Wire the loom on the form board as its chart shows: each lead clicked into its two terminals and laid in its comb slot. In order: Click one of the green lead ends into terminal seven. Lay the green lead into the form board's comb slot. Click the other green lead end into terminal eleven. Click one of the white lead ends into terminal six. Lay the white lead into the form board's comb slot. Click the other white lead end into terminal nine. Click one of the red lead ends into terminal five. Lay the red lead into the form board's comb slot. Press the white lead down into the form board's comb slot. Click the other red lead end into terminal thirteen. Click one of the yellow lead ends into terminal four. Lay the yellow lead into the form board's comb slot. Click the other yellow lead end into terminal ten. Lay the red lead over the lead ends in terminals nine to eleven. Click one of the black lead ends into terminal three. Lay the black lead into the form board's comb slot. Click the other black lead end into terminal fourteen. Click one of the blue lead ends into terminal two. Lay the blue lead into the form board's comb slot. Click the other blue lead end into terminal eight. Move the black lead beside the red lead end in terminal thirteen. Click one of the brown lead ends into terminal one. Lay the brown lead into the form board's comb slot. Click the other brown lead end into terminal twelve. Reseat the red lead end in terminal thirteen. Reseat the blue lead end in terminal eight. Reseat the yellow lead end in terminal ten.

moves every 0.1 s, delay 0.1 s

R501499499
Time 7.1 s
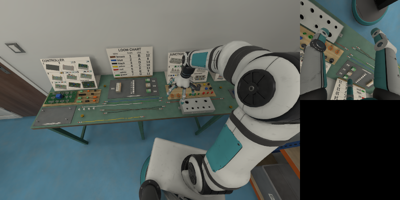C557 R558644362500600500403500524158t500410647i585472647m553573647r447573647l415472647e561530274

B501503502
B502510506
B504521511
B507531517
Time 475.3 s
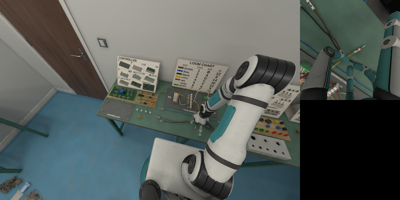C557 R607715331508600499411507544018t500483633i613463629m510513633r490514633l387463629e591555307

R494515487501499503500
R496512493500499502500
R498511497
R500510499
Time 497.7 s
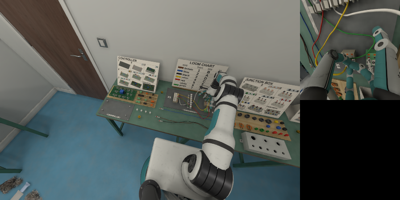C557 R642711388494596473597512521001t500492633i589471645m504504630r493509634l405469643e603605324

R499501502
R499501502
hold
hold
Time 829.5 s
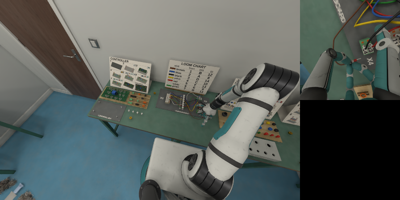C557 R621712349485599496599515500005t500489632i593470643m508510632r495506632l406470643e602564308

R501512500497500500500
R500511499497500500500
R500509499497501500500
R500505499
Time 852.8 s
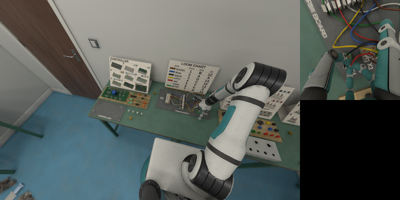C557 R618713366493599515600506507002t500492632i600468639m506507632r494508633l400467640e597564310

R500500499i493502504
R500502499t500512490m492490490r508490490
R500503499t500513488i496501502m491489489r509489488
R499504499t500514487i496501502m491488488r510488487
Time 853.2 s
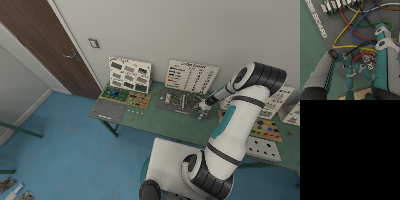C557 R619713366493599515600506507002t500492632i593470643m506507632r494508633l400468640e598564311

R499505499
R499506500i497501501
R499505499
hold
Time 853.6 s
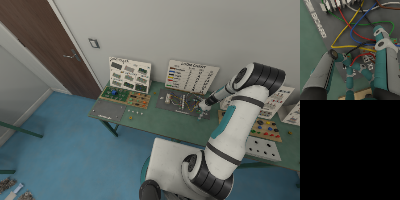C557 R619714367493599515600506507002t500492631i590471645m506507632r494508632l400468640e598565311

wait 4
R499504499
R499505499
hold
R499506499
hold
R500506499
hold
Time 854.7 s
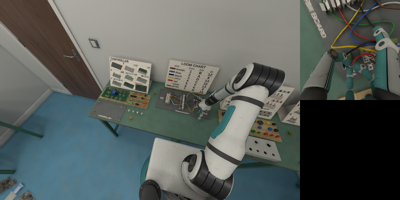C557 R619714367493599515600506507002t500492631i589471645m506507632r494507632l400468640e598565312

R499506499
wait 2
R499504499
R500503499
R500501499
R500499499
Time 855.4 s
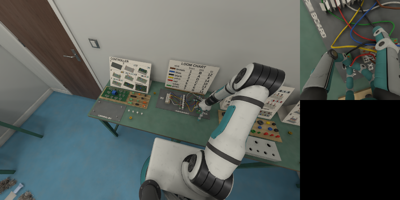C557 R619714366492599515600506507002t500492631i589471645m506507632r494507632l400468640e598565311

R500498499
R500497499
hold
R500497499
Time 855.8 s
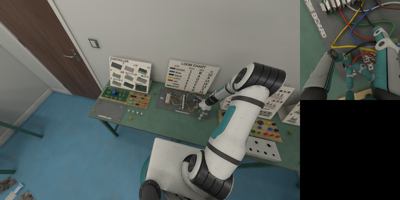C557 R619713366492599515600507507002t500492631i589471645m506507632r494508633l400468640e598564310

hold
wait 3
R500497499
R500496499
hold
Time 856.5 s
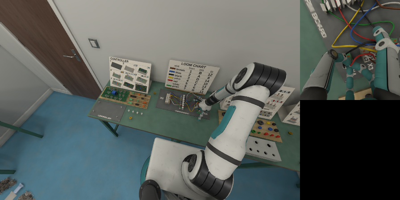C557 R619713366492599515600507507002t500492632i589471645m506507632r494508633l400468640e598564310

hold
hold
R501496499
R501495499
hold
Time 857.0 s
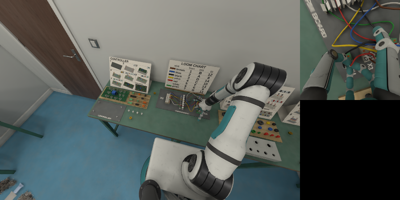C557 R619713366492599515600507507002t500492632i589471645m506507632r494508633l400468640e598564310

R500496499
hold
hold
R500495499
R500493499
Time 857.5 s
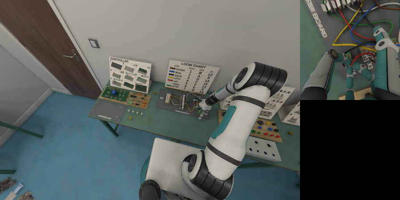C557 R619712366492599515600507507002t500492632i589471645m506507632r494508633l400468640e597563310

R500492499
R500494499
R500496499
R500496499
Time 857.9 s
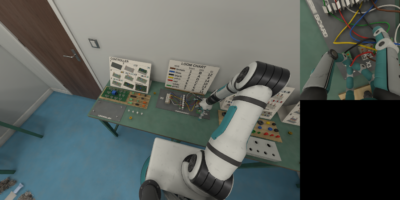C557 R619710366493599515600506507002t500492632i589471645m506507632r494508633l400468640e597562309

hold
hold
hold
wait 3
R500500498
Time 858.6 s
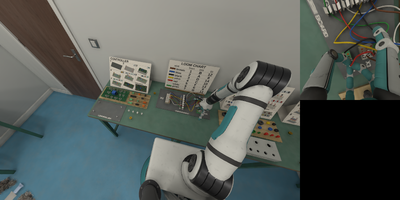C557 R619709366492599515600507507002t500492632i589471645m506507632r494508633l400468640e597561309

hold
R500500499
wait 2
R500500498
R500501498
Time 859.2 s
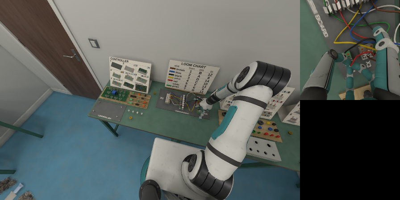C557 R619710366492599515600507507002t500492632i589471645m506507632r494508633l400468640e597562309

R500502498
R500502499
R500502499
R500502499
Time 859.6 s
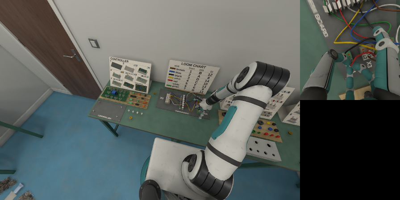C557 R619711366492599515600507507002t500492632i589471645m506507632r494508633l400468640e597562309

R500502499
R500502499
hold
hold
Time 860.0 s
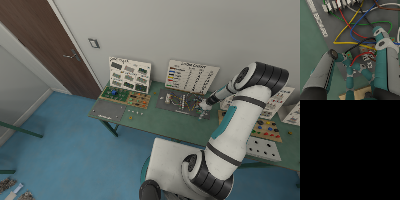C557 R619712366492599515600507507002t500492632i589471645m506507632r494508633l400468640e598563310

hold
R499501500
hold
R499502500
R498503501
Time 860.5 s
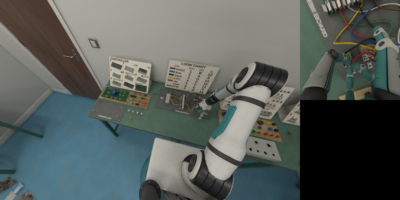C557 R619712366492599515600507507002t500492632i589471645m506507632r494508633l400468640e597563310

R498504501
R499505500
R499506499
R499508499
